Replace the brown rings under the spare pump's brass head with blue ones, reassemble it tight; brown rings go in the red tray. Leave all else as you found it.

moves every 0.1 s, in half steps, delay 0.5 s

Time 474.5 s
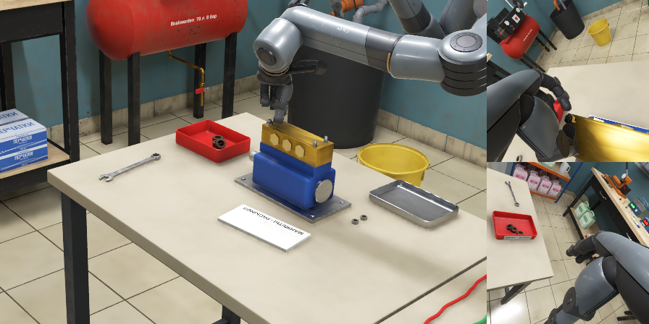C525 R546630732501600500400501501096t517487622i529606623m506607625r482607621e630646753 L522660649500600500503500400009t518472607i526436609m506456575r487460567e597604585

L503500501498402501500t500495500i500505500
L502500499498398501500
L502498499499398503500i500505500
L502498499499400503500i500505500
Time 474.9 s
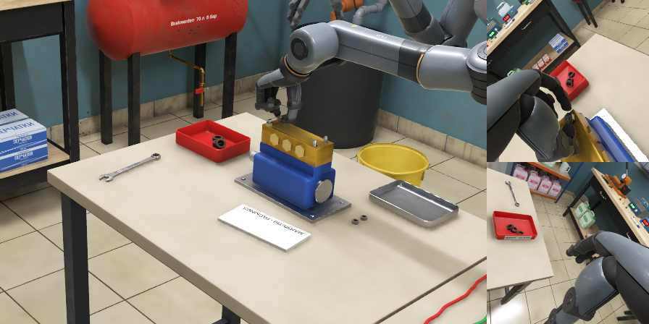C525 R547630732501600500400501501096t517487622i529606623m506607625r482607621e630646753 L522660648501600499568499426009t517472607i526436609m506456575r487460567e608605577

L503500501498430501500t500504500i500505500
Lt500500499i500502499
L500502500497526499500t501498498i500503497m500500498r500500499
L501502497499574498500t501494498i500504497m500500497r500500498
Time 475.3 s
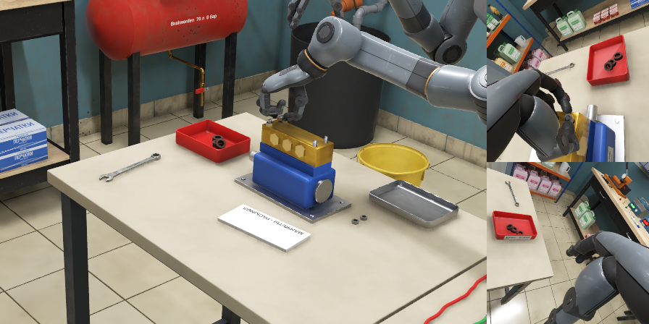C525 R546630732501600500400501501096t517487622i529606623m506607625r482607621e630646753 L523660647501600500600499491003t517468607i525440609m506456575r487460567e613616581

L501500497500598500500i499505498r500500497
L499500498501602502500i500506497m500500497r500500497
L497502499502600499500t500495498i499507496
L497502499502598499500t500493498i499508496m500500498r500499498
